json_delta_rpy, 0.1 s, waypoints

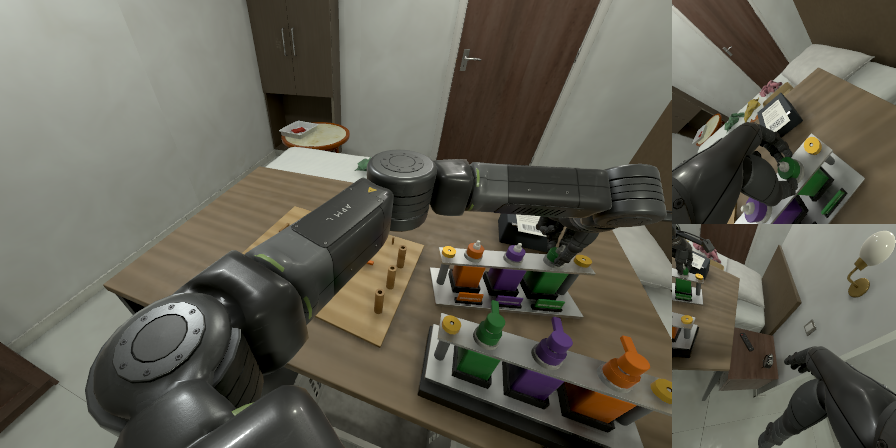R 366 -338 1189, 0 1 -100, 100 0 0, 96, tips 15 -12 123, 21 106 124, 4 106 125, -13 107 122, -28 104 102. L 662 140 981, 0 1 -100, -87 -50 0, 27, tips 14 -25 125, 24 -67 126, 6 -66 126, -10 -40 66, -21 -39 60. Base. Head 54 37. Camera 63 66 1397, 44 65 -62, 81 -59 -4

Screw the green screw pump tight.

{"right": {"position": {"x": -0.5, "y": 3.1, "z": 1.0}, "rotation": {"roll": -0.2, "pitch": -0.2, "yaw": 0.0}, "thumb": {"thumb_x": 0.0, "thumb_y": 0.1, "thumb_z": 0.0}}, "left": {"position": {"x": -0.8, "y": 0.9, "z": -0.2}, "rotation": {"roll": -0.5, "pitch": 0.2, "yaw": -28.0}, "grip": 0.11, "thumb": {"thumb_x": 1.0, "thumb_y": -12.0, "thumb_z": -2.0}, "index": {"index_x": -1.0, "index_y": 3.0, "index_z": -1.0}, "middle": {"middle_x": 0.0, "middle_y": 4.0, "middle_z": -1.0}, "ring": {"ring_x": 0.0, "ring_y": 0.0, "ring_z": -2.0}, "little": {"little_x": 0.0, "little_y": 0.0, "little_z": -2.0}}, "base": {"forward": 0.1, "left": -0.3, "turn_left": 0.0}, "head": {"pan": -0.5, "tilt": 0.0}}
